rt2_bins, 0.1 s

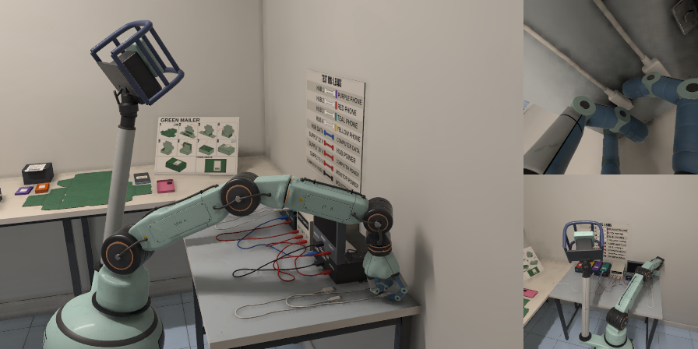R 629 -261 -2, 13 5 -99, 95 29 14, 32, tips 0 28 102, 19 11 132, -19 11 132. Base. Camera 58 -1286 710, 22 93 -30, 97 -24 -2

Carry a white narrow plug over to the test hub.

0 128 128 129 128 128 128 197 128 128 128 128 128 128 128 128 128 128 128 128
